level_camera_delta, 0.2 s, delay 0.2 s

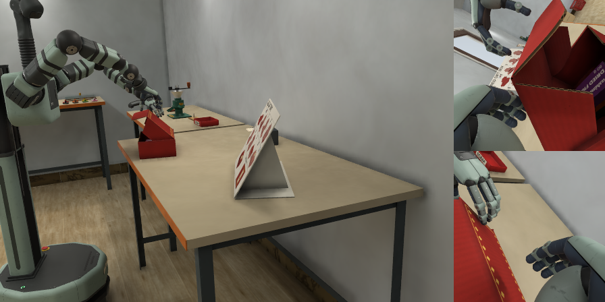R -369 250 1875, -11 98 16, 78 -2 63, 70, tips 13 -2 104, 18 81 105, 3 81 105, -10 81 102. L -373 327 2052, 37 89 -26, -41 41 81, 71, tips 13 2 105, 17 -81 105, 3 -81 105, -11 -80 102. Base. Camera 470, -1 25 97, 100 5 0

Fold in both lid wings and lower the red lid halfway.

R482535533490510521499t500500500i500500500m500500500r500500500 L501495503511506512499t500500500i500502500m500499500r500500500 B500500500
